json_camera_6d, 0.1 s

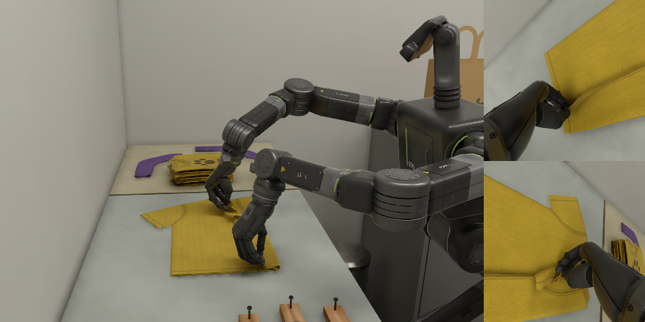R -43 129 1390, 33 89 33, -91 20 36, 0, tips 13 53 119, 26 48 123, 4 61 126, -12 51 122, -28 53 109. L 39 220 1125, 33 88 34, 89 -41 21, 0, tips 16 -45 122, 21 -59 126, 4 -55 125, -12 -50 122, -28 -52 109. Base. Camera 587, 1 -95 -31
{"right": {"position": [-0.043, 0.129, 1.390], "rotation": [-0.254, 0.418, -0.872, -0.909, 0.204, 0.362], "gripper": 0.000, "thumb": [0.013, 0.053, 0.119], "index": [0.026, 0.048, 0.123], "middle": [0.004, 0.061, 0.126], "ring": [-0.012, 0.051, 0.122], "little": [-0.028, 0.053, 0.109]}, "left": {"position": [0.039, 0.220, 1.125], "rotation": [-0.326, -0.229, 0.917, 0.886, -0.413, 0.211], "gripper": 0.000, "thumb": [0.016, -0.045, 0.122], "index": [0.021, -0.059, 0.126], "middle": [0.004, -0.055, 0.125], "ring": [-0.012, -0.050, 0.122], "little": [-0.028, -0.052, 0.109]}, "base": [0.000, 0.000, 0.000]}

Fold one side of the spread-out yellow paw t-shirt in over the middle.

{"right": {"position": [-0.043, 0.131, 1.390], "rotation": [-0.255, 0.419, -0.872, -0.910, 0.202, 0.363], "gripper": 0.000, "thumb": [0.020, 0.078, 0.102], "index": [0.019, 0.037, 0.117], "middle": [0.005, 0.045, 0.119], "ring": [-0.012, 0.051, 0.122], "little": [-0.028, 0.053, 0.109]}, "left": {"position": [0.039, 0.220, 1.125], "rotation": [-0.326, -0.228, 0.917, 0.885, -0.414, 0.212], "gripper": 0.000, "thumb": [0.021, -0.078, 0.102], "index": [0.020, -0.033, 0.114], "middle": [0.005, -0.044, 0.119], "ring": [-0.012, -0.050, 0.122], "little": [-0.028, -0.052, 0.109]}, "base": [0.000, 0.000, 0.000]}
